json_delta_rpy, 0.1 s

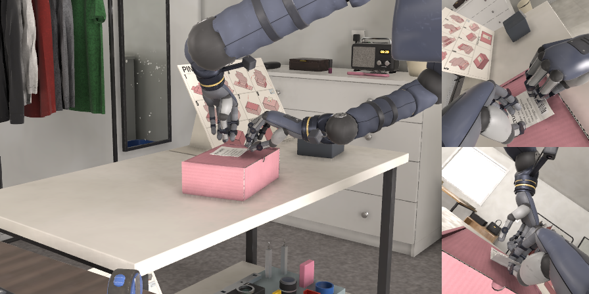R 516 25 103, 71 22 -67, 64 20 74, 0, tips 15 40 123, 21 51 125, 5 54 124, -13 51 121, -27 52 109. L 564 59 123, -11 9 -99, -37 92 13, 20, tips 15 -30 124, 21 -64 125, 4 -64 125, -13 -65 122, -28 -66 110. Base. Camera -440 1198 413, 66 -73 -21, -74 -67 0

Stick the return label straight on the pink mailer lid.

{"left": {"position": {"x": 0.4, "y": -0.3, "z": -11.1}, "grip": 0.20}}
